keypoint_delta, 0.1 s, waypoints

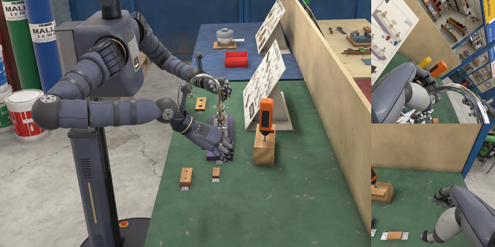R 56 666 1196, 20 87 46, 91 0 -40, 68, tips 15 5 124, 21 88 126, 4 88 125, -13 89 122, -27 89 109. L 92 635 1594, -9 1 -100, -100 -1 9, 9, tips 14 -34 124, 21 -57 125, 3 -58 125, -13 -58 121, -28 -55 109. Base. Camera 838, -2 43 90, 100 6 0

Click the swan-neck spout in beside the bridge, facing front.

R500500500496500502504500498t501500500i500501500m500501500r500500500l500501499 L500508500510498499491497500t504462480i499522490m502512495r501505499l500500500 B500500500
